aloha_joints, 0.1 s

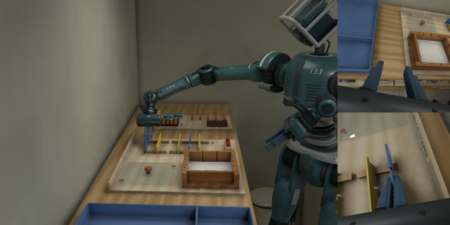R joints 75 66 -99 48 -39 63 -89, 525 -523 60, 38 47 -79, 78 -62 0, 3. L joints 43 58 -30 119 -101 65 -3, 489 185 240, 50 -57 -65, -75 -66 0, 40. Torso joints 491. Base. Camera 1451 1065 702, -53 -80 -27, -83 55 -2
[0.745, 1.014, -0.530, 2.084, -1.761, 1.143, -0.045, 0.37, 1.312, 1.159, -1.724, 0.833, -0.672, 1.092, -1.549, 0.03, 0.491, 0.000, 0.000, 0.000]

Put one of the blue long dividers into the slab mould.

[0.744, 1.014, -0.530, 2.083, -1.761, 1.143, -0.046, 0.37, 1.407, 1.192, -1.730, 0.940, -0.756, 1.096, -1.427, 0.00, 0.491, 0.000, 0.000, 0.000]
